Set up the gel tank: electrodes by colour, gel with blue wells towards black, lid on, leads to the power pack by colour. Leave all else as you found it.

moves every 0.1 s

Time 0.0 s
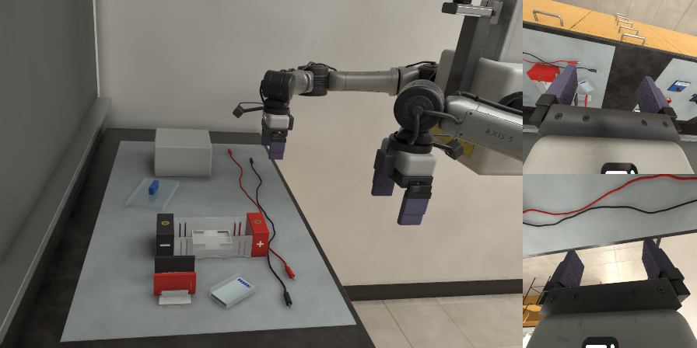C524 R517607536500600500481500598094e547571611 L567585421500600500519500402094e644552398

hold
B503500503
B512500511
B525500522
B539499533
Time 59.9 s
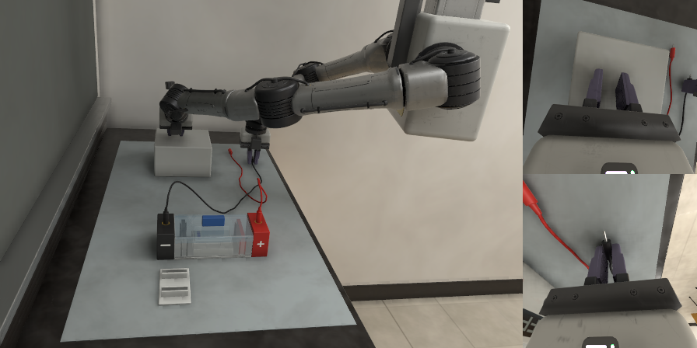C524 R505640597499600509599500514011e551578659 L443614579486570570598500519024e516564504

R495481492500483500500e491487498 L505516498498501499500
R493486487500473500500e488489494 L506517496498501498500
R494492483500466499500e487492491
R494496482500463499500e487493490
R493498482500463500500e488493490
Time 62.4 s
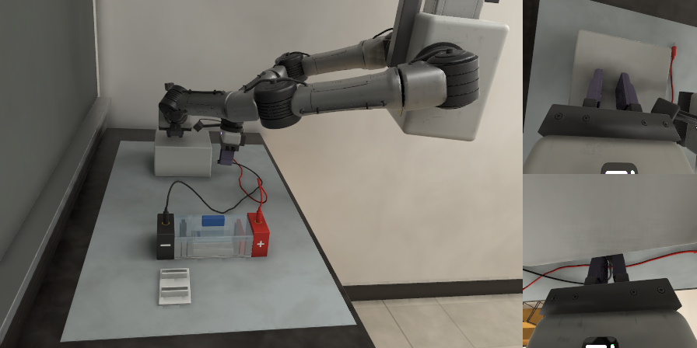C524 R483635574491600498482500598011e532569641 L443615579487570570598500519024e516565503

R506503499
hold
R504502499500499499500
R503501499
hold
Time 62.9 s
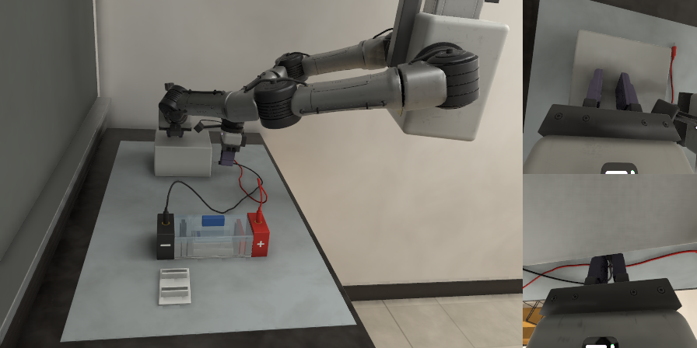C524 R484636574491600498481500598011e533569640 L443615579487570570598500519024e516565503

hold
R501500499
R498500499
R496500498
R496501498
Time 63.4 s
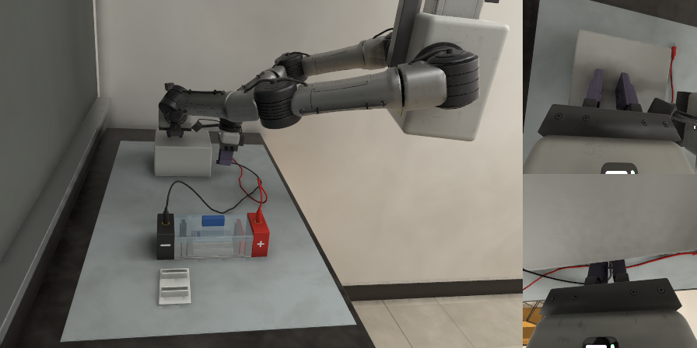C524 R482635574492600498481500598011e532569640 L443615579487570570598500519024e516565503

R496499497499499501500
R497499498
R498499498
hold
hold
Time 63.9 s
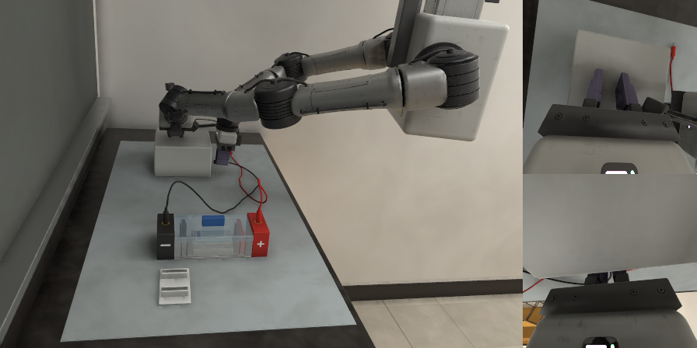C524 R480635574492600498480500598011e531569638 L443615579487570570598500518024e516565503

hold
R495497497
R490497496500500502500
R488496496
R488495496499500503500
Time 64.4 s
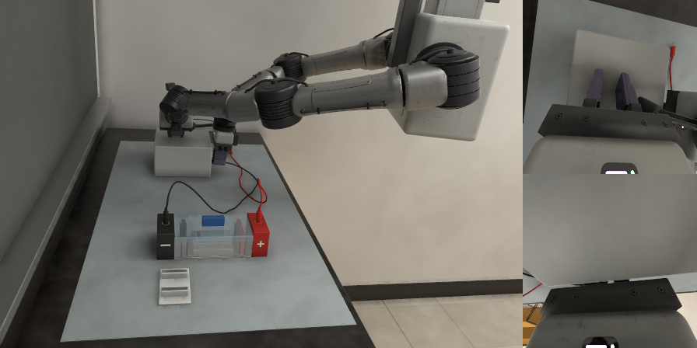C524 R478635573492600499480500598011e530568636 L443615579487570570598500518024e516565503

hold
hold
hold
R497498499499500502513
R502500500500501500500 L503517497
R503501500
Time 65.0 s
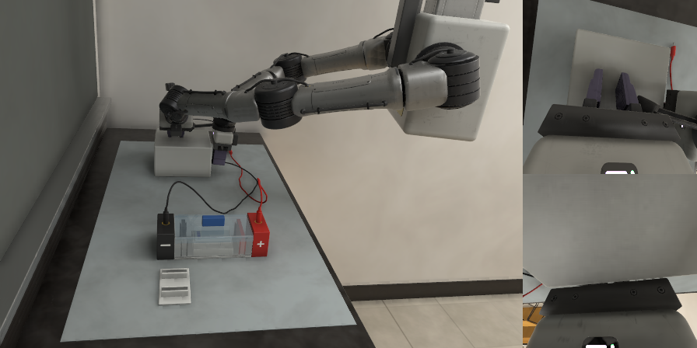C524 R478635573492600498481500598011e530569636 L443615579487570570598500518024e516565503

R503501500
hold
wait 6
R502501500
hold
hold
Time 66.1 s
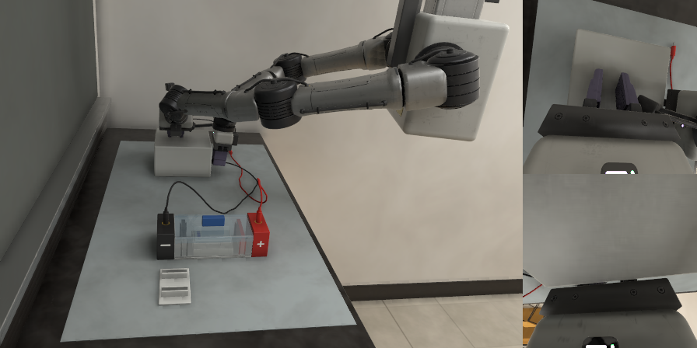C524 R478635574492600499481500598024e531569637 L443615579487570570598500518024e516565503

R502490500e498492502
R502480501500501500500e498486506
R503479509500510500500e501486512
R505487518500520499504
R506493528500529499500
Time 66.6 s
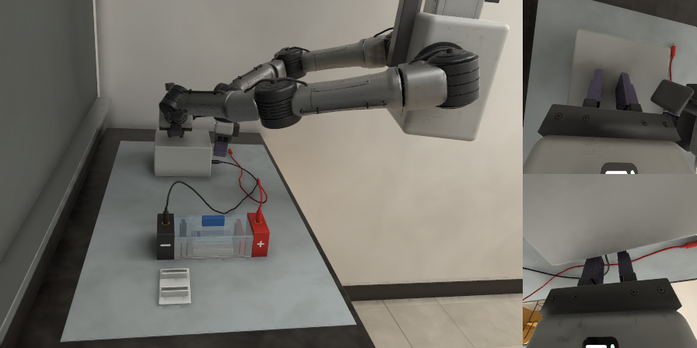C524 R478628577492600500495500600024e531564641 L443615579487570570598500518024e516565503

R507496532500534500500
R508499535500536500500
R507500535500537500500
R507502535500537500500
R507504534500537500500e514500520
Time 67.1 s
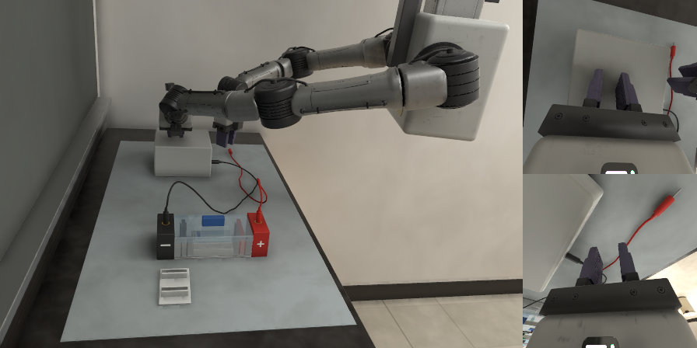C524 R481626595492600504555501583028e539565652 L443615579487570570598500518024e516565503

R508506534500537500500e514500519
R507507534500537500500e514501517
R507511532500535499500
R506514529500531499500
R505517520500522500500
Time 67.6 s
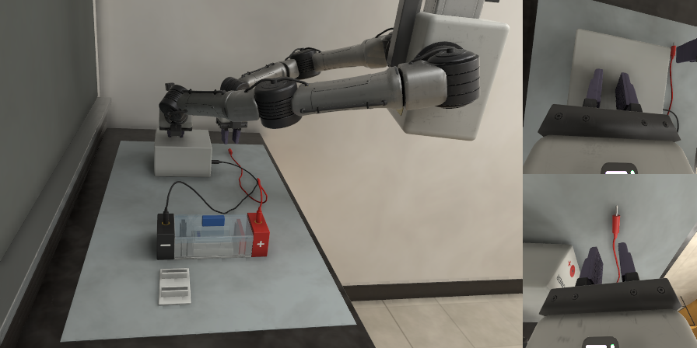C524 R484630611497600508594500535028e546567660 L443615579487570570598500518024e516564503

R504517512500513500500
R503511504500506500500
R503505501
hold
hold
hold
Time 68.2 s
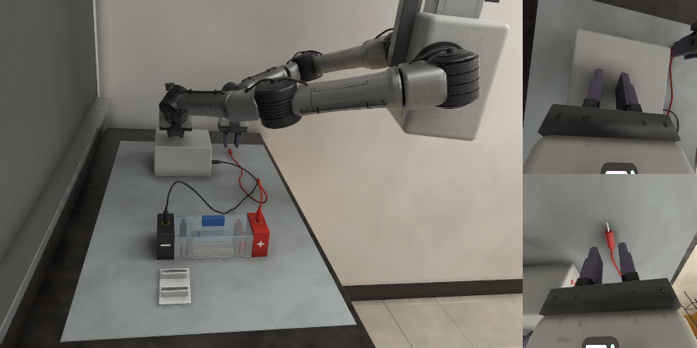C524 R485635615498600508597501523028e548569661 L443615579487570570598500518024e516564503

R503511499
R504520499501499499493
R504522499
R503515499500500500472
R502508500
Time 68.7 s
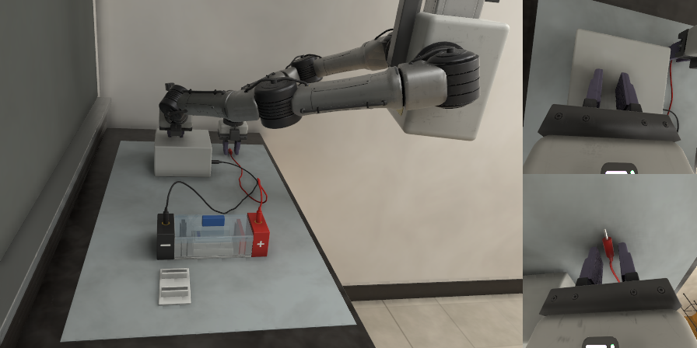C524 R485642615498600509597500524024e548572659 L443615579487570570598500518024e516564503

hold
hold
hold
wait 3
R503494500
R503487499500498500500
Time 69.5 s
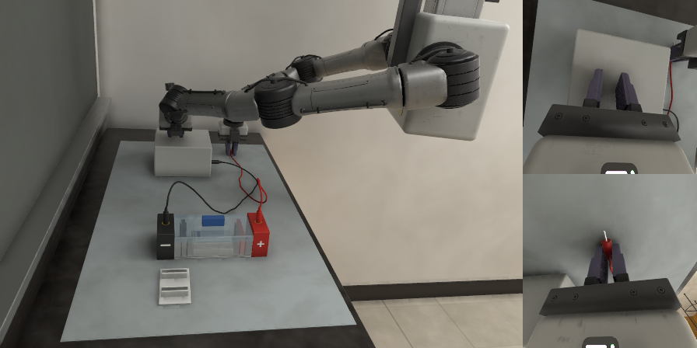C524 R485642615498600508597500524011e548572660 L443615579487570570598500518024e516564503

R502483495500490500500e497488504
R503484491500479499500
R504488486500469499500
R505493483500462499500
R504497482500459500500
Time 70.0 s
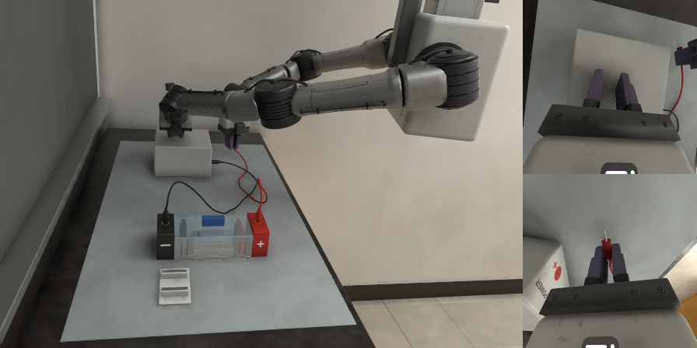C524 R486634609495600507580500560011e546568660 L443615579487570570598500518024e516565503

R504499481500458500500e494494496
R504502481500458500500e493494495
R503502481500459500500
R502503481500459500500
R501504482500460500500
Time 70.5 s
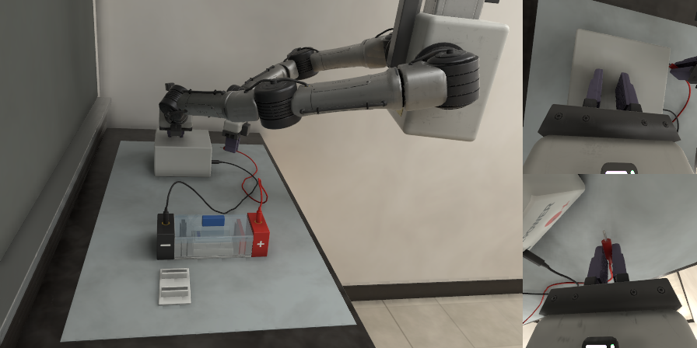C524 R486634600491600502518500598011e543566658 L443615579487570570598500518024e516565503

R498504484500466499500
R495504486500475499500
R492503491499486500500
R492502495
R494501498
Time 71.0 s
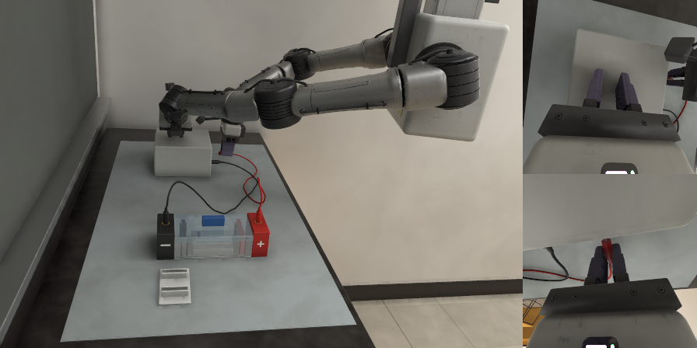C524 R482635594491600498480500598011e539566653 L443615579487570570598500518024e516565503

R497501498
R499501499
hold
hold
hold
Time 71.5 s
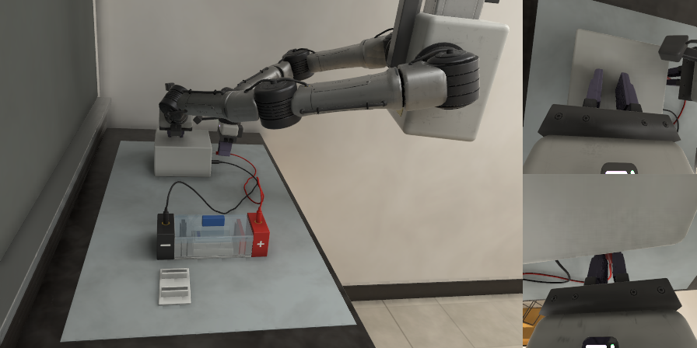C524 R480635594491600498480500598011e539566652 L443615579487570570598500518024e516565503

hold
hold
hold
R500501500e497496498
R498500500
R496500499500501500500
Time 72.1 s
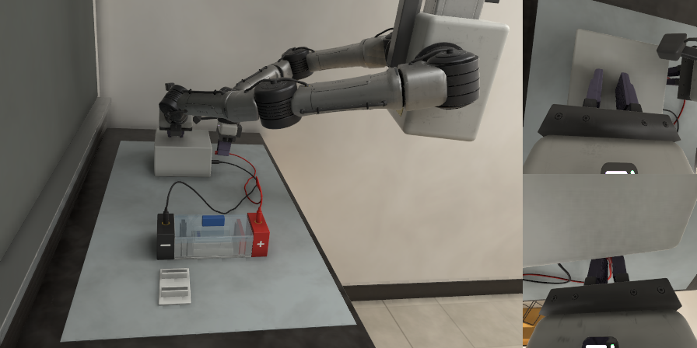C524 R479635594491600498480500598011e538565651 L443615579487570570598500518024e516565503

R495501498
R494500498
R495498497500499501500
hold
R499498498
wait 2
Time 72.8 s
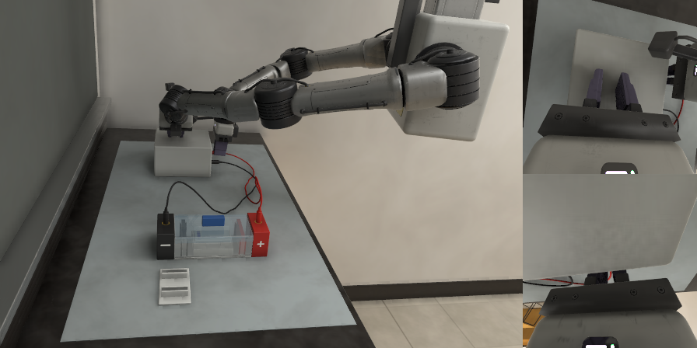C524 R477635593491600499480500598011e536565649 L443615579487570570598500518024e516565503

R494497497
R488497496499500502500
R486496495
R487495495499500503500
hold
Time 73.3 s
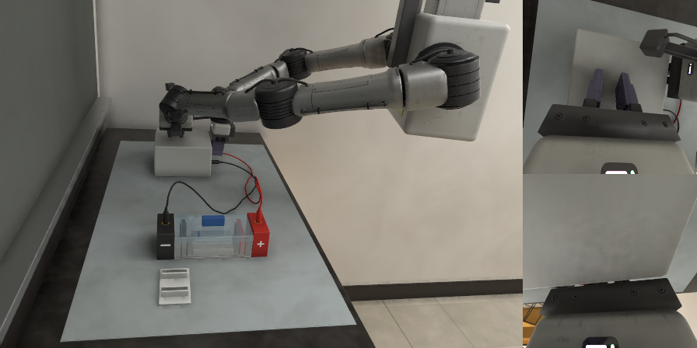C524 R474635593492600499481500598011e535566647 L443615579487570570598500518024e516564503

R490494496
hold
hold
R497498498500500502513
R502500500500500500500
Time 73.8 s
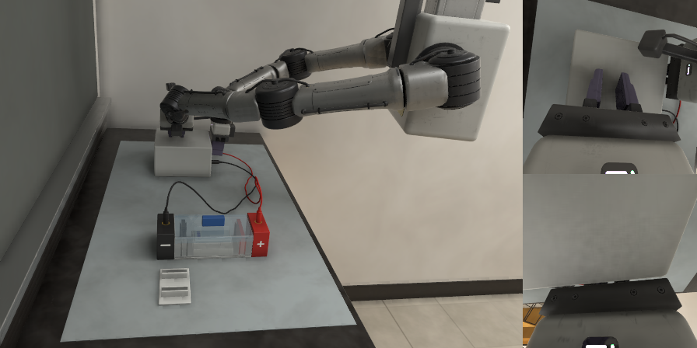C524 R474635593492600499481500598011e535566647 L443615579487570570598500518024e516565503

R503501500
R503501500500500500500
hold
hold
hold
hold
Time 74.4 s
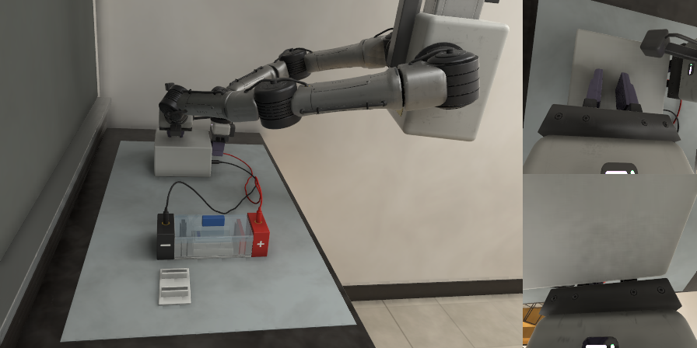C524 R474635593492600499481499598024e535566647 L443615579487570570598500518024e516565503

R503491500 L502499498499500500500
R503479500 L500480499500500500500
R501467499 L499459500e491476484
R498460500500500500540 L497449501500500501540e490469482
R498452500500500500540 L498457500500500500540
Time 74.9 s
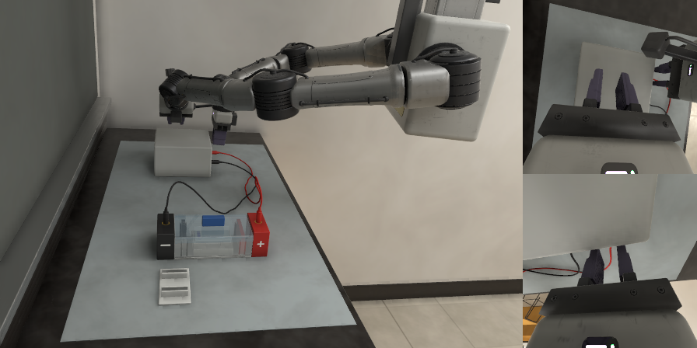C524 R475625593492600499481499598024e535560650 L443604579487570570598500518024e513557497

R501449500500500500540e498473507 L501470500500500500540
R501449500500500500540e498472506 L502484500500500500540
R500454500500500500540 L501494500500501500540
R500467500500500499540 L500500500500501500534
R500479500
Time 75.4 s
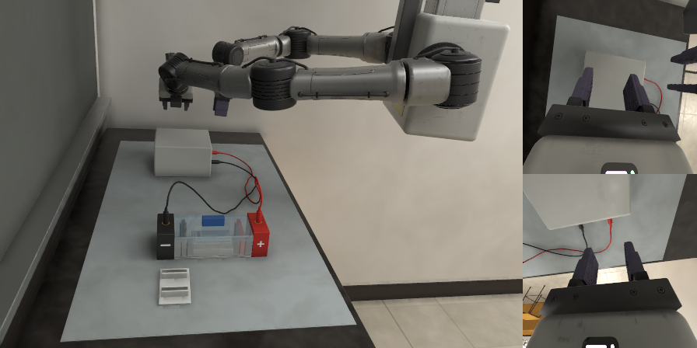C524 R475600593492600499481499598044e535548653 L443593579487570570598500518050e512552495

R500490500
hold
hold
hold
hold
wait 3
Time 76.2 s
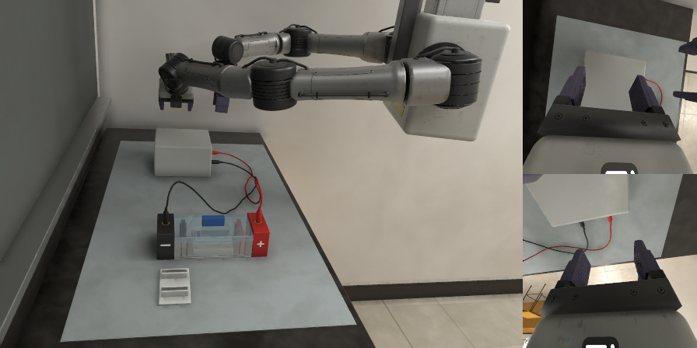C524 R475596593493600499481500598070e535547653 L443593579487570570598501518070e512552495

R498500500
hold
hold
hold
hold
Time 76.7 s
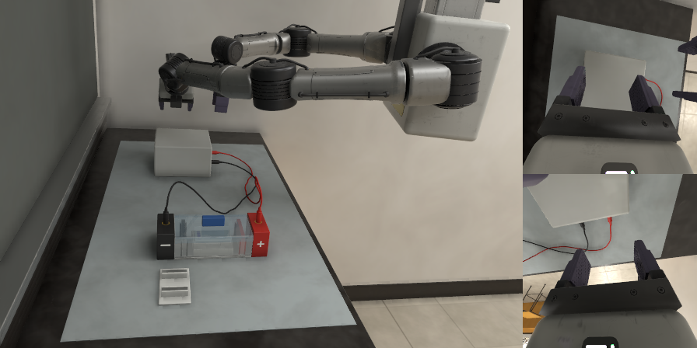C524 R475596593493600499481500598070e534547653 L443593579487570570598501518070e512552495

hold
hold
hold
hold
hold
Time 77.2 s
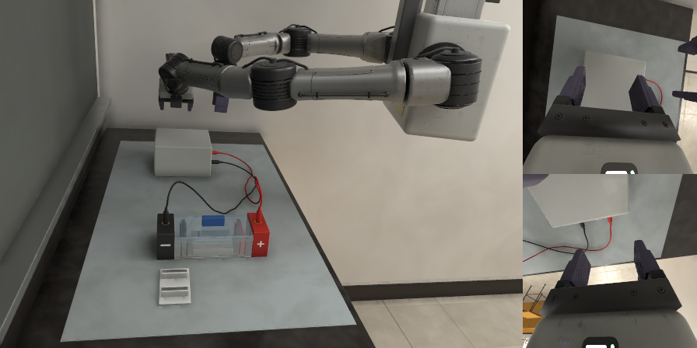C524 R475596593493600499481500598070e534547653 L443593579487570570598501518070e512552495

done
